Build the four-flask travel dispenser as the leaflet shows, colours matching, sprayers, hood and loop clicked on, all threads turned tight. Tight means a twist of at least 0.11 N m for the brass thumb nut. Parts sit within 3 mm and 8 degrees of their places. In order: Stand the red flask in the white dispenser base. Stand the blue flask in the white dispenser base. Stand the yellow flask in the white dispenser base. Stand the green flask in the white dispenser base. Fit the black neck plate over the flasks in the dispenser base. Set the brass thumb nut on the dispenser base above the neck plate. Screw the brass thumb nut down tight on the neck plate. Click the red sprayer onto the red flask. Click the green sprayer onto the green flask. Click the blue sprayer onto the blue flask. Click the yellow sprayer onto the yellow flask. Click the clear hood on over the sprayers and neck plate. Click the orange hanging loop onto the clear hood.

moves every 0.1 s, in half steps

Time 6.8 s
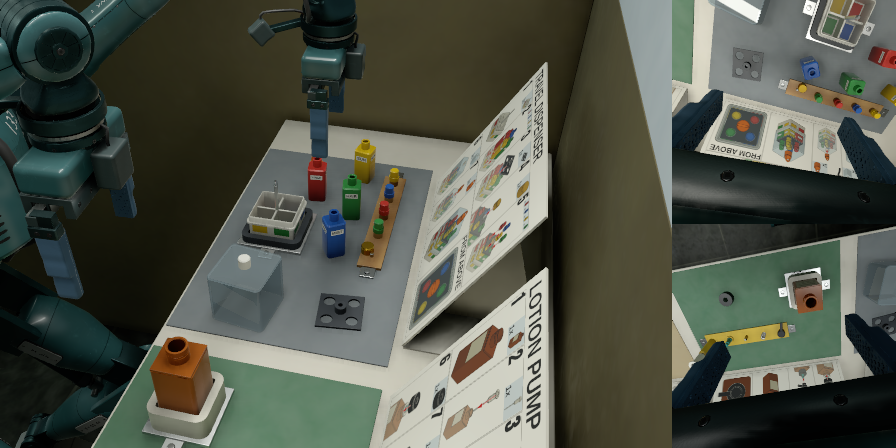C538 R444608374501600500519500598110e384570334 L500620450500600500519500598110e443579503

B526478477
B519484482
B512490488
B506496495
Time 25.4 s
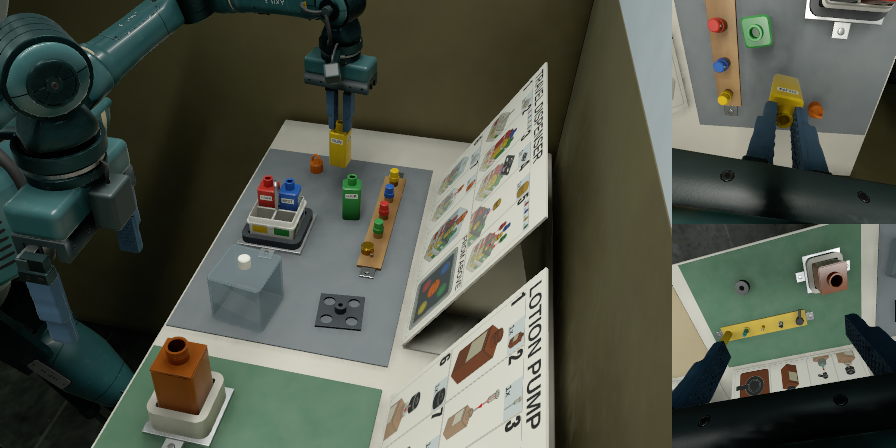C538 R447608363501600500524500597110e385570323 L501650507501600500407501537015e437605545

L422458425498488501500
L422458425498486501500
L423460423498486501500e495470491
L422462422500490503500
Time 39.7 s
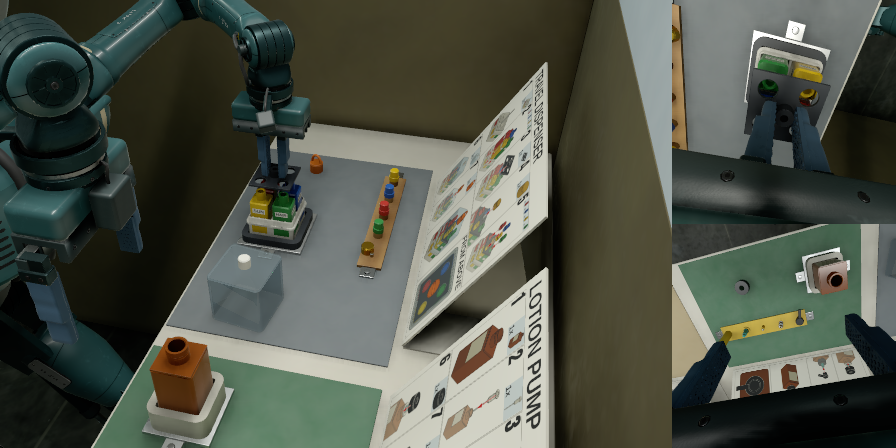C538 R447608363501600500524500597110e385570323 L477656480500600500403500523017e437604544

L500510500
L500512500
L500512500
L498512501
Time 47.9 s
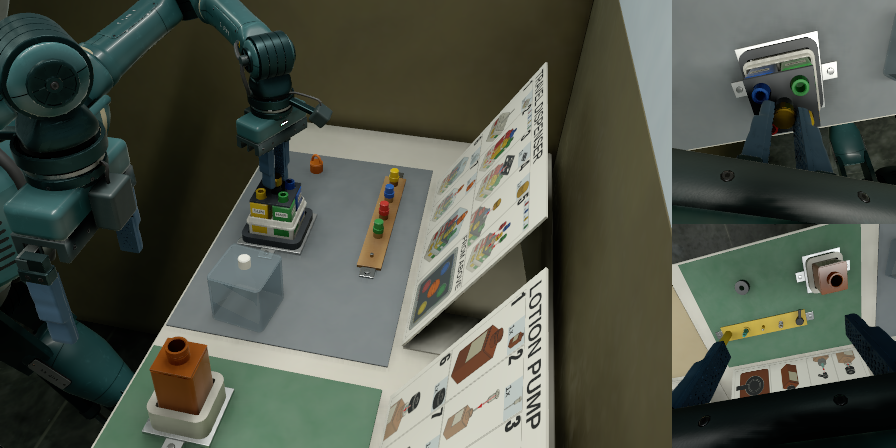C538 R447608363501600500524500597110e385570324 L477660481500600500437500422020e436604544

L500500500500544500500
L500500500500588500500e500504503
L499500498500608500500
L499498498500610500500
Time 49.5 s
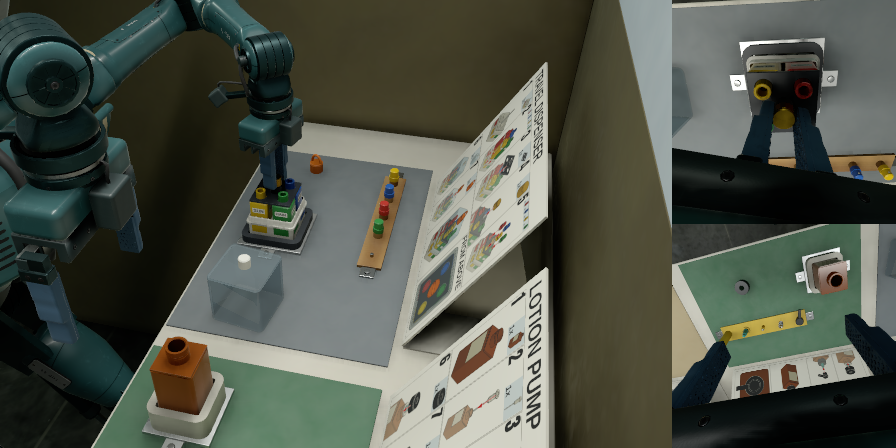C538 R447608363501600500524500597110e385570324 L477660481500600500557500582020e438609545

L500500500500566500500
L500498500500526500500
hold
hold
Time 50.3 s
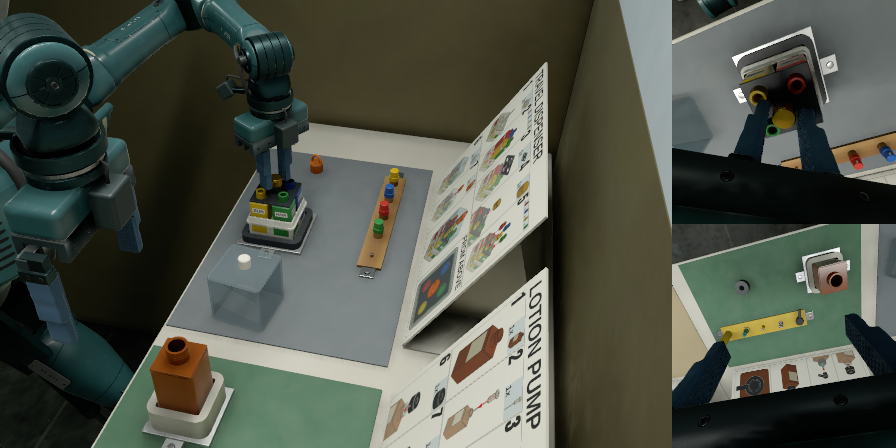C538 R447608363501600500524500597110e385570324 L477660481500600500572500569028e438609545

L500500500500492500500
L500500500500456500500
L500500500500414500500
L500500500500392500500e499492498
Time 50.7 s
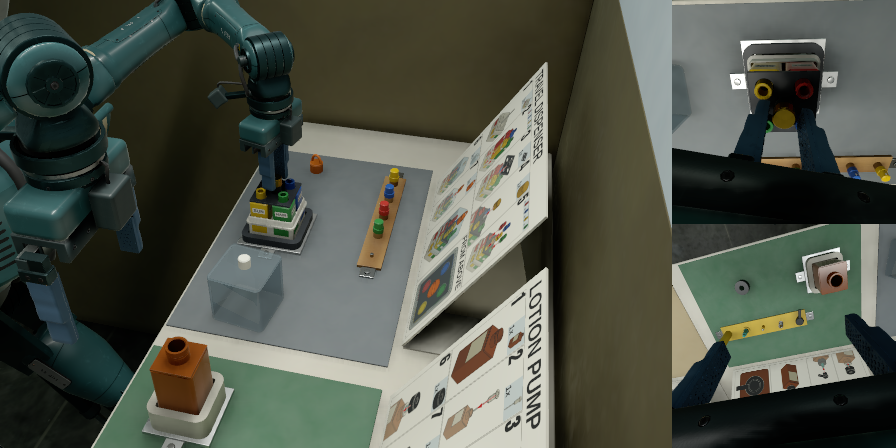C538 R447608363501600500524500597110e385570324 L477660481500600500538500593028e438609545

L500500500500390500500
L500500500500388500500
L500500500500388500500e497490500
L500500500500388500500
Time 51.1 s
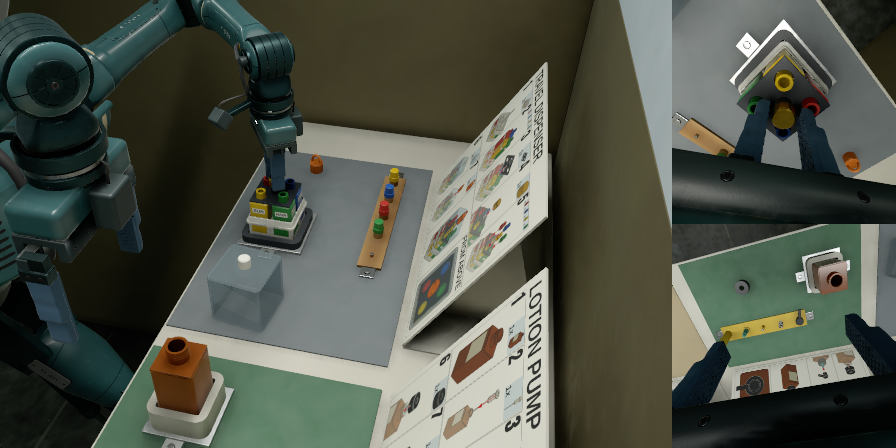C538 R447608363501600500524500597110e385570323 L477660481500600500458500591028e437607545

L499498498499388498500
L499500498499388498500
L500500500499388498500e497494500
L500500500500390500500
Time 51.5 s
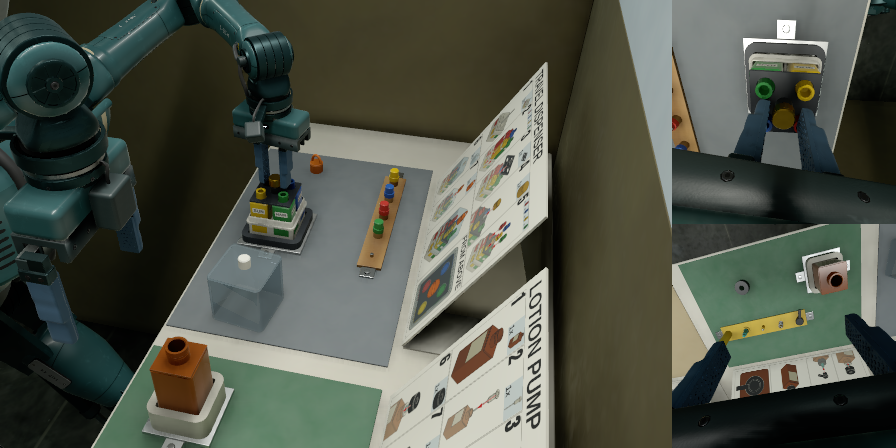C538 R447608363501600500524500597110e385570323 L477660481501600500405501531028e437606545

L500500500498388501500e497490497
L500500500498388501500
L500500500500388500500
L500500500500388500500e499492498
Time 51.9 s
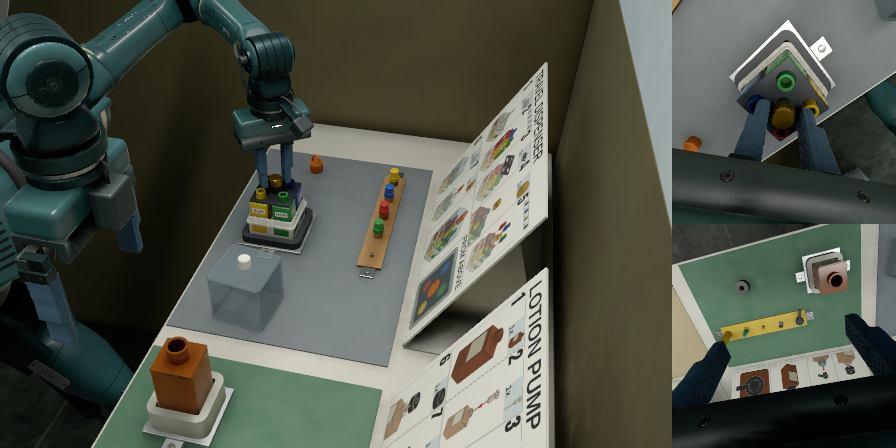C538 R447608363501600500524500597110e385570324 L477660480500600500412500452028e437605544

L500500500500388500500
L500500500500388500500e501504502
L500500500500388500500
L500500500500390500500
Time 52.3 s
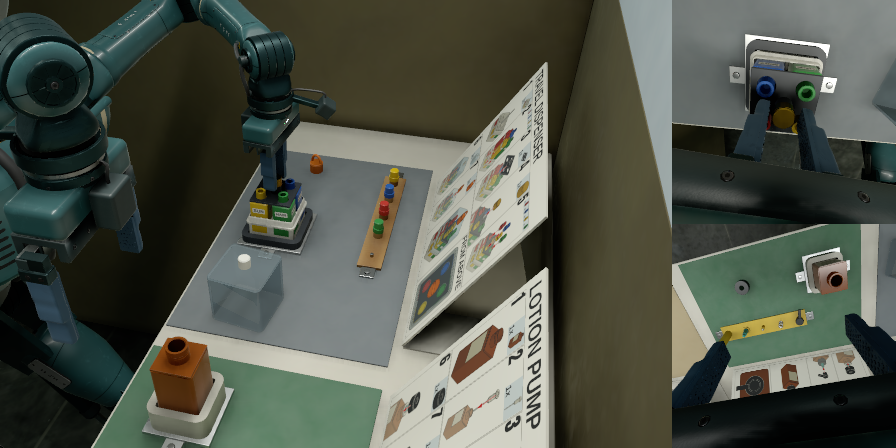C538 R447608363501600500524500597110e385570323 L477660481500600499475500403028e437605545

L500500500502390499500
L500500500500388500500e497490497
L500500500500388500500
L500500500500388500500e501506502
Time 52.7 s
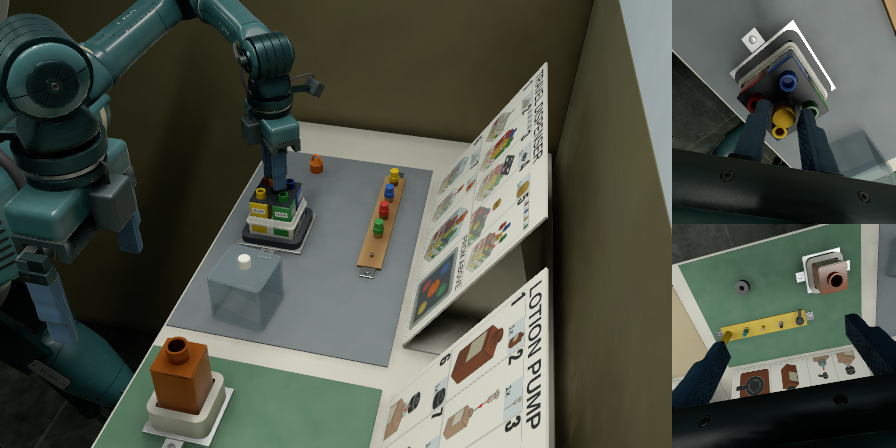C538 R447608363501600500524500597110e385570323 L477660480500600500554500416028e436604544

L500500500500388500500
L501500502500388500500
L500500500500388500500
L500500500500388500500e497490497
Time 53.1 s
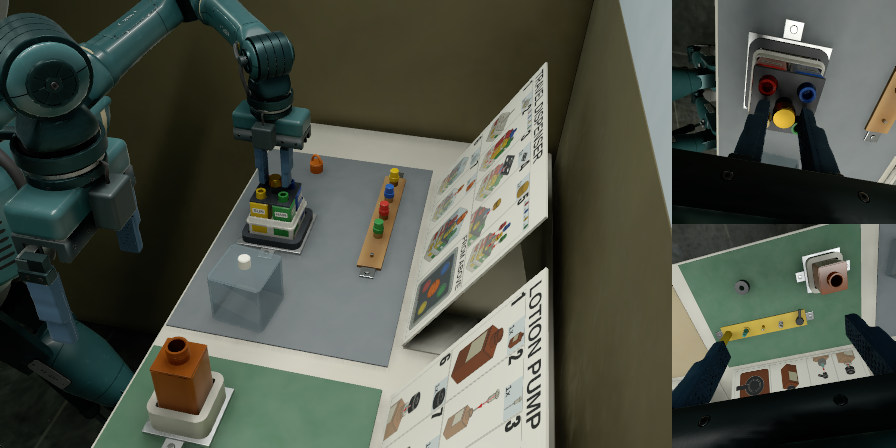C538 R447608363501600500524500597110e385570323 L477660481500600500598500482028e437605544

L500500500500396500500
L500500500500434500500
hold
hold
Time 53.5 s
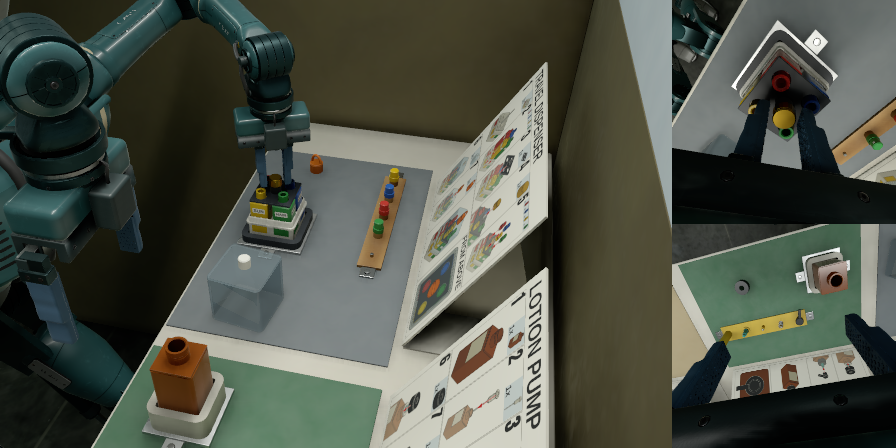C538 R447608363501600500524500597110e385570324 L477660481500600500598500522028e436604544

L500500500500500500487
hold
hold
hold
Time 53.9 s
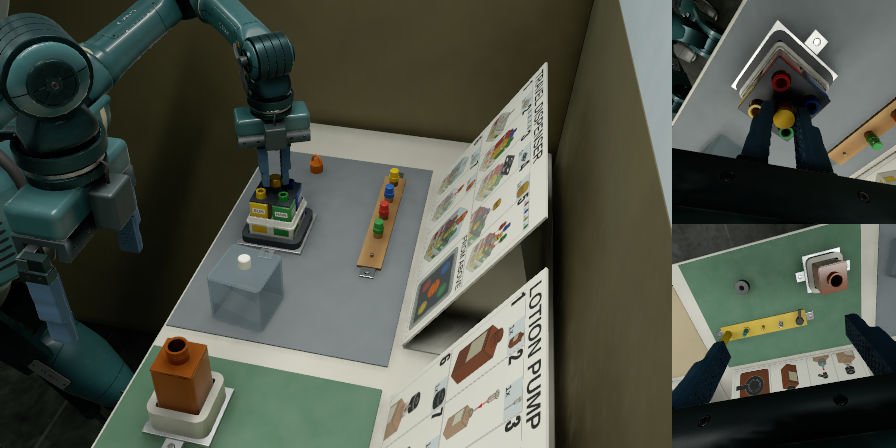C538 R447608363501600500524500597110e385570324 L477660481500600500598500522020e436604544

L500500500500508500500
L500500500500546500500
L500500500500588500500e501504502
L500500500500608500500
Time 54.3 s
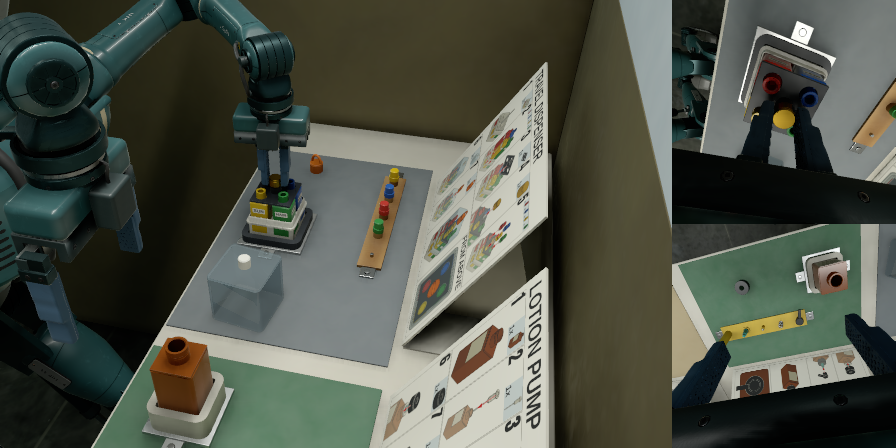C538 R447608363501600500524500597110e385570324 L477660481500600500598500479020e436604544

L500500500500610500500
L500500500500612500500e500502500
L500500500500612500500
L500500500500610500500
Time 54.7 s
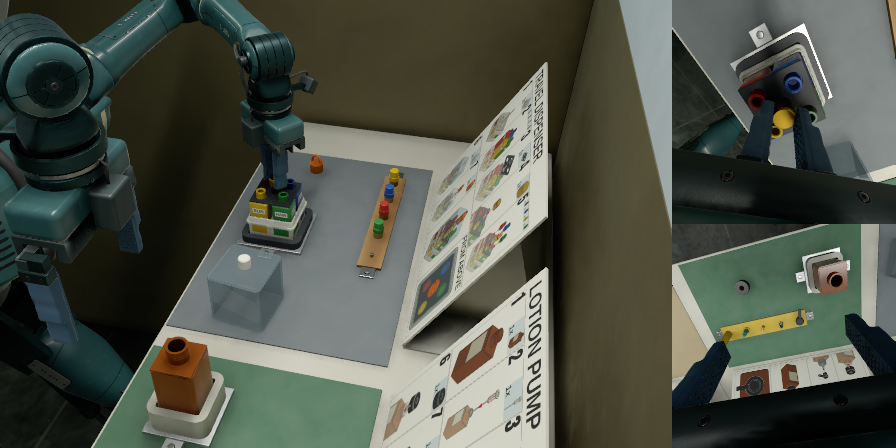C538 R447608363501600500524500597110e385570323 L477660481500600500552500415020e437605544

L500500500500610500500
L500500500500612500500
L500500500500612500500e502502499
L500500500500612500500
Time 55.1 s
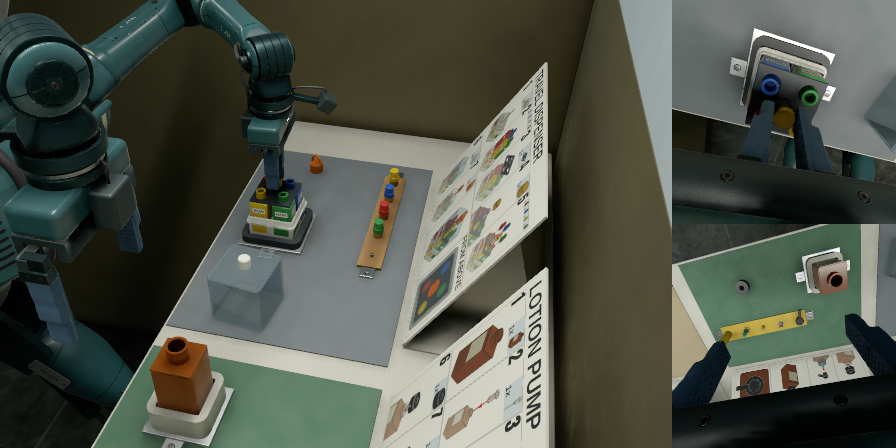C538 R447608363501600500524500597110e385570323 L477660481500600500473500404020e437607545

L499500498500610500500
L499500498500612500500
L500500500500612500500e500500500
L500500500500612500500
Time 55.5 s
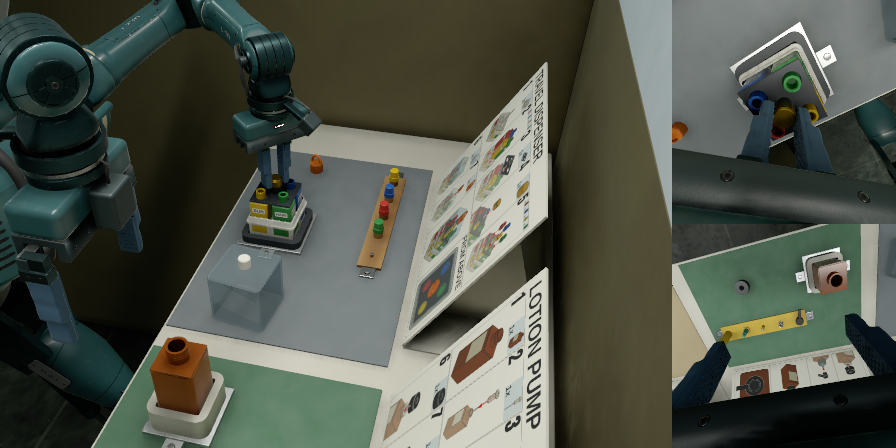C538 R447608363501600500524500597110e385570324 L477660481500600500411500454020e437608545

L500500500500612500500
L500500500500612500500
L500500500500612500500e500502500
L500500500500612500500
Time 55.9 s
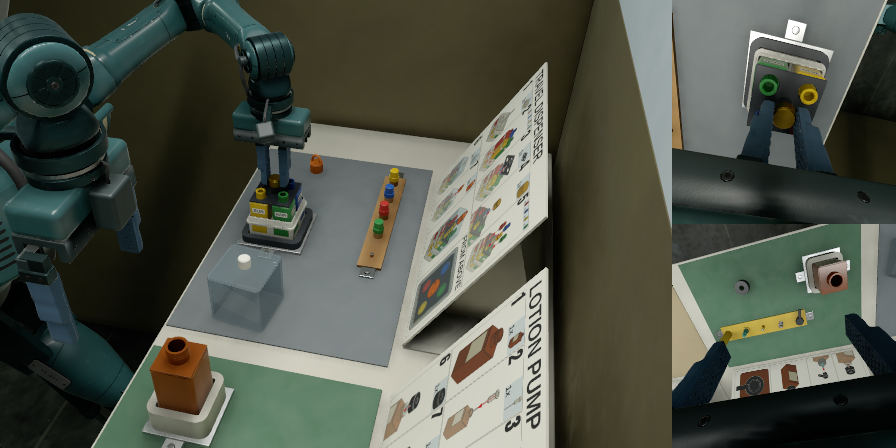C538 R447608363501600500524500597110e385570324 L477660481500600500406500533020e438609545

L502500499500612500500
L500500500500612500500
L500500500500612500500e500500500
L499500498500610500500
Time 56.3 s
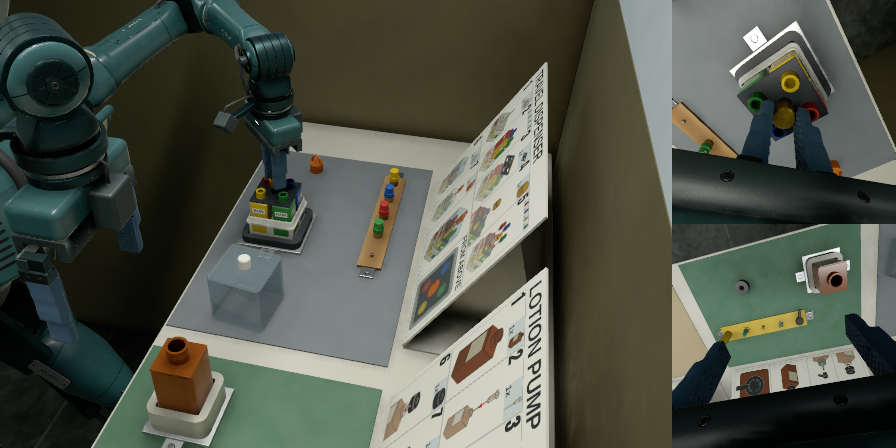C538 R447608363501600500524500597110e385570324 L477660481500600500461500592020e438610545

L500500497500612500500
L502500499500612500500
L500500500500612500500
L500500500500610500500e498500501
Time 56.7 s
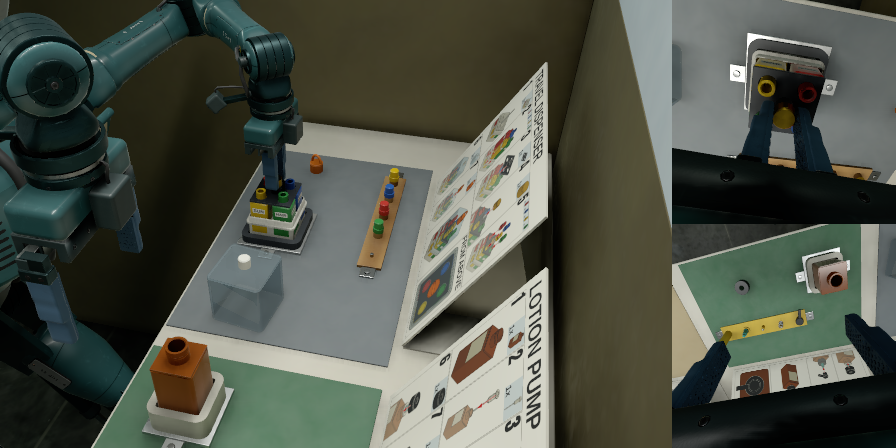C538 R447608363501600500524500597110e385570324 L477660480500600500540500592020e439612545

L500500500500604500500
L500500500500566500500
L500500500500526500500
hold
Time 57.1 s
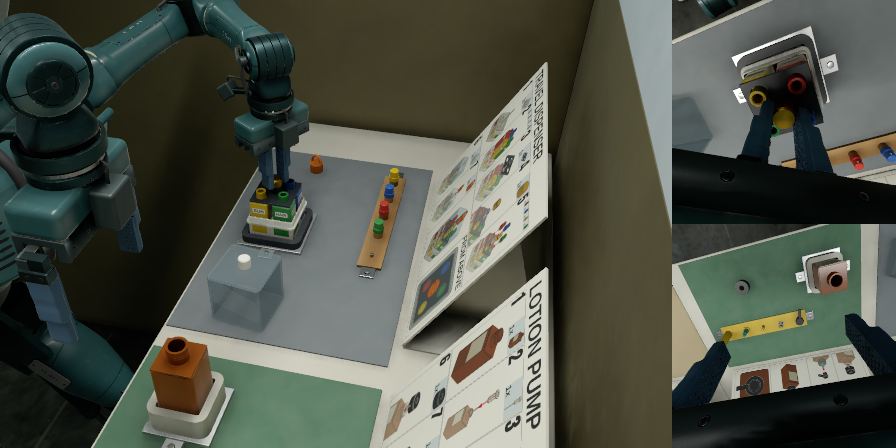C538 R447608363501600500524500597110e385570324 L477660481500600500573500569020e438612545

hold
L499500498500500500510
L500500500500500500507
hold
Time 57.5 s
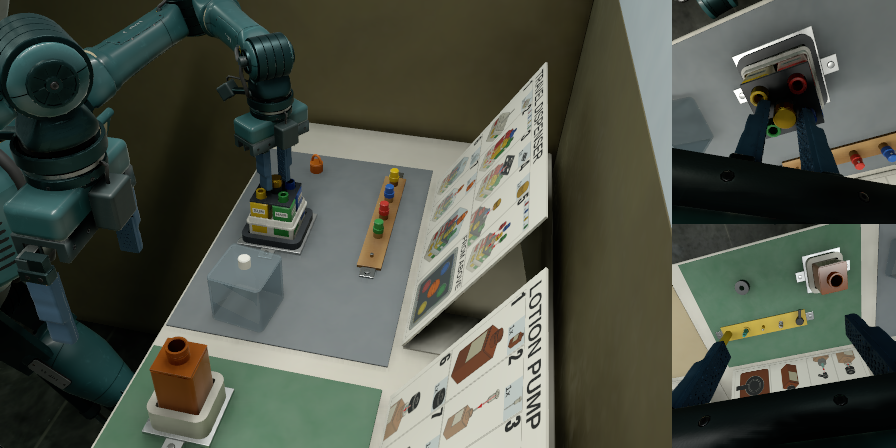C538 R447608363501600500524500597110e385570324 L477660480500600500573500569027e439612545

L500500500
L500500500500492500500
L500500500500454500500
L500500500500414500500
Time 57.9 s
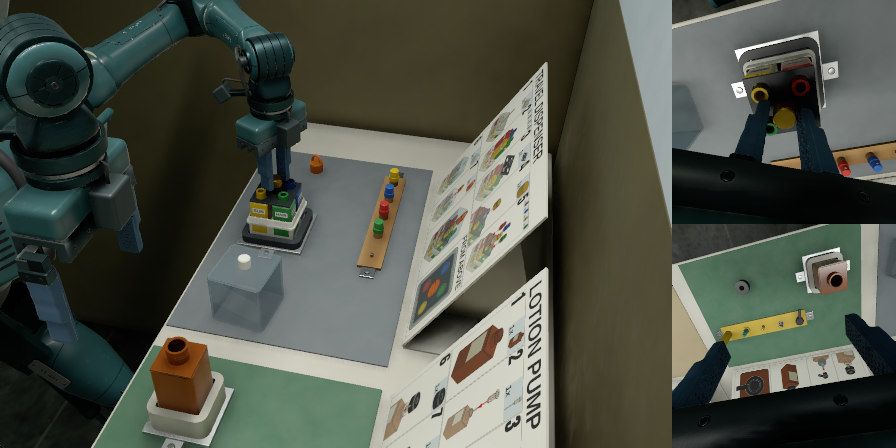C538 R447608363501600500524500597110e385570324 L477660480500600500556500583027e439612545

L500500500500392500500e499490498
L500500500500388500500
L500498500500390500500
L500500500500388500500
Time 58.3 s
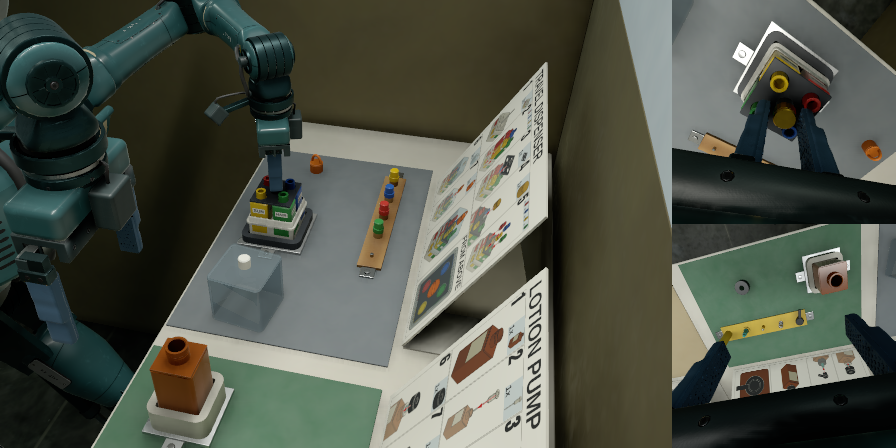C538 R447608363501600500524500597110e385570323 L477660480500600500478500597027e438611545

L500500500499388498500e497494500
L500500500499388498500
L500500500500390500500
L500500500500388500500e499492498
